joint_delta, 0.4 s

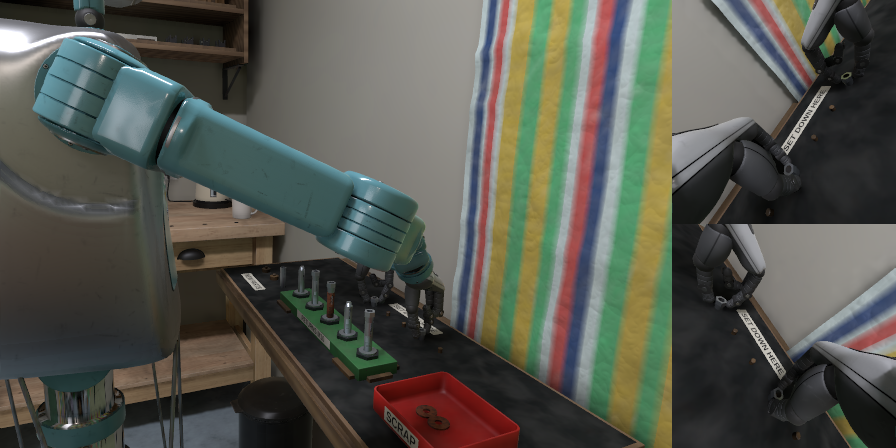R joints 69 23 -89 75 42 -47 48, 582 -83 34, 0 0 -100, 94 34 0, 8, tips 15 30 125, 15 63 126, 6 43 74. L joints 80 24 -106 76 48 -39 57, 581 99 33, 0 0 -100, -94 34 0, 8, tips 16 -30 125, 16 -63 126, 7 -43 74. Torso joints 380. Base. Camera 37 -815 422, 43 88 -21, 90 -43 4

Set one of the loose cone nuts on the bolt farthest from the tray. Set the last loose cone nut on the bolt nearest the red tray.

R503501501505502496500492t500505499i501492498m500500499 L504502501505502495500492t500493499i501507498m500500499 B500500500
